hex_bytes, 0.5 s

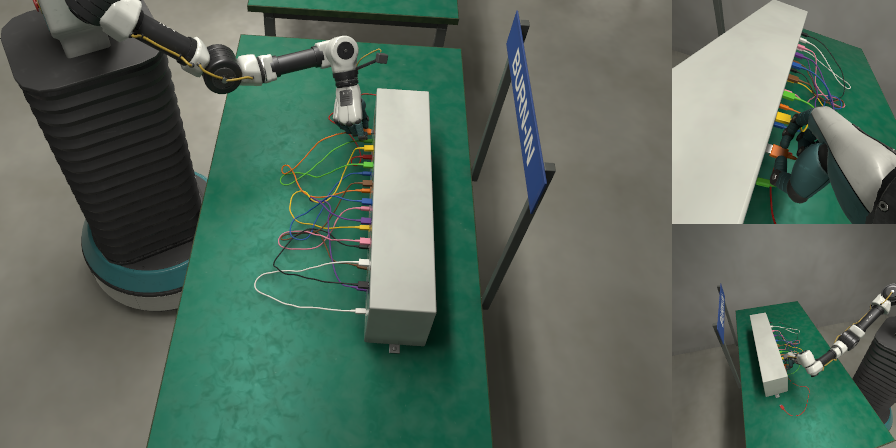R 114 1235 1158, 36 93 -5, -17 2 -98, 4, tips 19 32 107, 21 58 109, 6 45 62, -10 43 55, -22 42 50. Base. Camera 1344, 3 82 57, 100 -3 0

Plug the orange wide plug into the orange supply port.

8057FD7EC80C7587EEFFF8158357E28157DF7E280080180D800800800800800800800800800
